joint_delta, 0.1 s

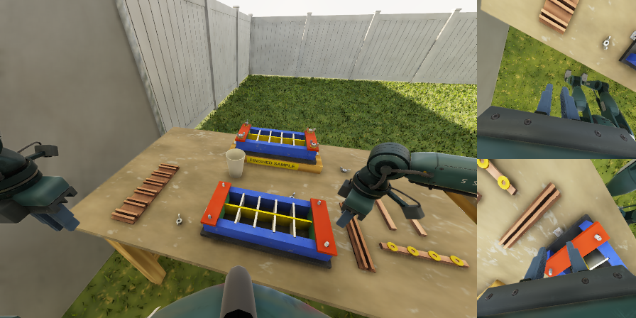R joints 107 71 -117 122 -91 77 3, 372 -304 119, 1 2 -100, -73 69 0, 39. L joints 116 92 -102 131 -82 101 39, 297 369 214, -1 0 -100, -1 -100 0, 17. Torso joints 453. Base. Head 0 38. Camera 116 0 531, 79 0 -62, 0 -100 0

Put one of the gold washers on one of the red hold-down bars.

R481586502483472508322500 L496501496501494494499500 T504
